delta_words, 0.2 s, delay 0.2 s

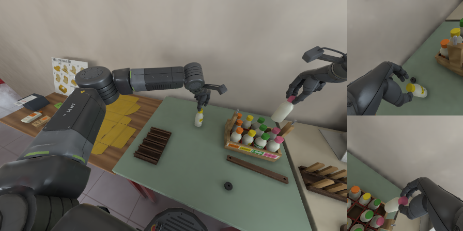R 444 262 359, 0 100 1, 34 -1 94, 18, tips 15 30 124, 24 62 125, 6 62 125, -10 42 56, -22 42 51. L 134 374 456, 0 100 0, -57 0 -82, 36, tips 15 -21 124, 24 -72 126, 7 -72 125, -10 -40 66, -22 -39 59. Base. Camera 514, -2 69 72, 100 2 0

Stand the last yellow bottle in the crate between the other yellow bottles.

R right 2 down 64 near 2 tipaway 0 close 15t501512497i499495498m500493497r500500500l500500500 L away 1 tipaway 0 open 1t500501500r500500499l500500500 B500500500
